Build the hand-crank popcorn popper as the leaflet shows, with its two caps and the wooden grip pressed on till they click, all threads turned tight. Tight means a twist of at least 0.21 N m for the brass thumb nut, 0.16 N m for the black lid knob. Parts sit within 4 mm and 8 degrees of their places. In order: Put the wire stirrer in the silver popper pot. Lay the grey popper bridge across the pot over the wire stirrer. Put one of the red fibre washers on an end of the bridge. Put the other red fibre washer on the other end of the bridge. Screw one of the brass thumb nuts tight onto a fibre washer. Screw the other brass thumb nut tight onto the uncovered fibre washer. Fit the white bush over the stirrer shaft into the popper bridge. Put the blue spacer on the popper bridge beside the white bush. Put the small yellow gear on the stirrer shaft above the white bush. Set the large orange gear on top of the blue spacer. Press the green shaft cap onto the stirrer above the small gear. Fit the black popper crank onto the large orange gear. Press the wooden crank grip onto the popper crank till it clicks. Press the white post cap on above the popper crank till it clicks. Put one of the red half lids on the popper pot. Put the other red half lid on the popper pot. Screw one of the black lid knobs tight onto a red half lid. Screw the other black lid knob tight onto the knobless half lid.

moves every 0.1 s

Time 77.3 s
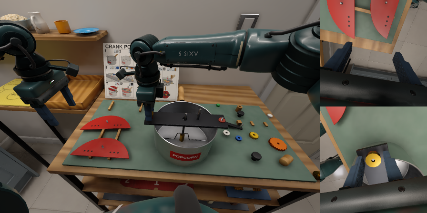C540 R496583336500600500500500600036e561521300 L428577329500600500491500400078e376529275 E509541

R500500500500445500500
R500500500501446500500
R500500500501445500500e501504501
R500500500500445500500
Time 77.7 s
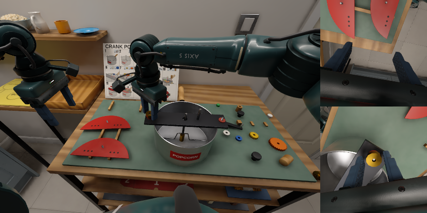C540 R496583336500600501426500567036e562524301 L428577329500600500491500400078e376529275 E509541

R499500500500445500500
R500500500500446501500
R500500500500445501500
R500501500500445500500
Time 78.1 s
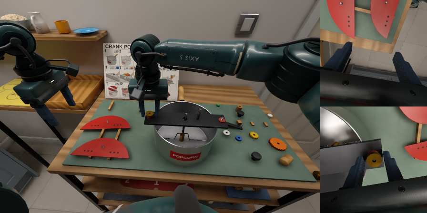C540 R496583336499600500400499490036e563527302 L428576329500600500491500400078e376529275 E509541

R500500500500445500500
R500500499500457500500
R500500500500480500500
R500500500500495500500
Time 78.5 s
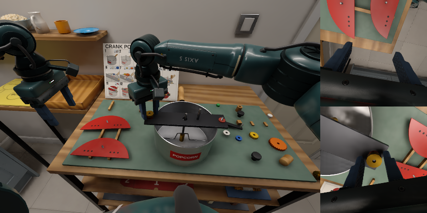C540 R496583336500600500417500444036e563529302 L428577329500600500491500400078e376529275 E509541

hold
R500500500500500500464
hold
hold
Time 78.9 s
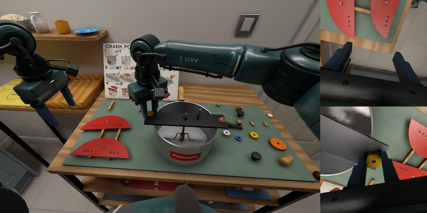C540 R496583335499600500417499444026e563530302 L428577329500600500491500400078e376529275 E509541

hold
hold
hold
R500500500500513500500
R500500500500535500500e499493499
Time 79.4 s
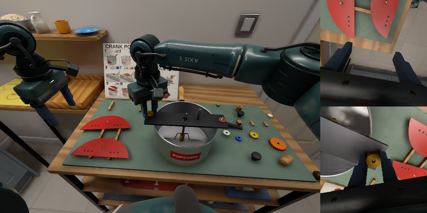C540 R496583336499600500413499451025e563529302 L428577329500600500491500400078e376529275 E509541

R500500500500550499500
R501500500500554499500
R501500500500555499500
R501500500500555499500
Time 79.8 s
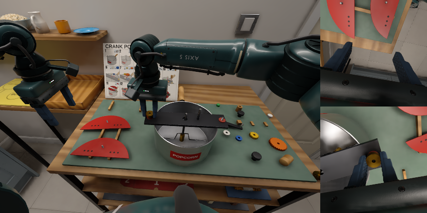C540 R496583335499600500404499527025e563526302 L428576329500600500491500400078e376529275 E509541

R501500500499555499500
R501500500499555499500
R501500500499555499500e497490498
R501500500499555499500
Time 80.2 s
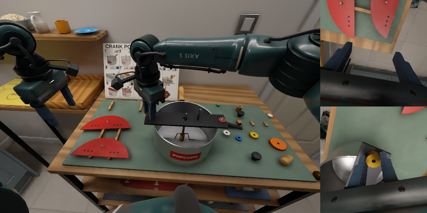C540 R496583336499600500455499589025e562523301 L428577329500600500491500400078e376529275 E509541

R501500500499555499500
R501500500499555499500
R502500500499555499500
R502500500499555499500
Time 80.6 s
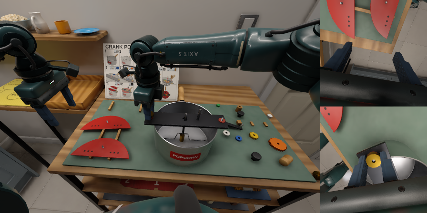C540 R496583336499600501527499596025e561520300 L428577329500600500491500400078e376529275 E509541

R502500500499555499500
R501500500499555499500e495490496
R501500500499555500500
R501500500499555500500
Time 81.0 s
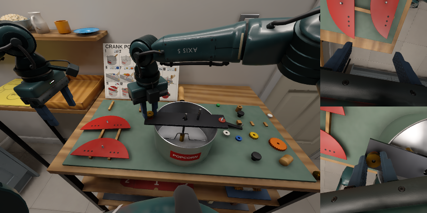C540 R496583336499600501594500535025e560516299 L428577329500600500491500400078e376529275 E509541

R501500500499555500500
R501501500499555500500e494488495
R501501500499555500500
R501501500499555499500
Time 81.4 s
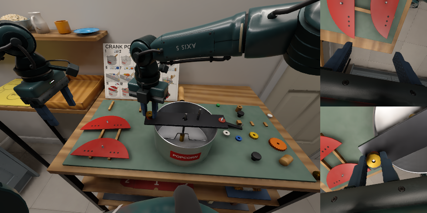C540 R496583336499600501593501464025e557511297 L428577329500600500491500400078e376529275 E509541

R501501500499555499500
R501501500499555499500
R501501500500555499500
R501501500500555499500
